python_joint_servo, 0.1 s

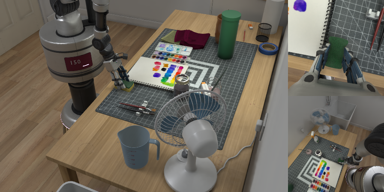R joints -26 50 140 162 31 -2, 332 194 38, 22 29 -93, 72 -69 -4, 46. Torso joints 62. Camera 1621 -115 1032, -73 24 -64, 34 94 -4
arm.servo_j([-0.456, 0.874, 2.450, 2.825, 0.545, -0.043])
arm.gripper.move(0.046)
torso.move(0.062)

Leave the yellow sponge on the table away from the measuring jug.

arm.servo_j([-0.493, 0.875, 2.357, 2.797, 0.448, 0.030])
arm.gripper.move(0.044)
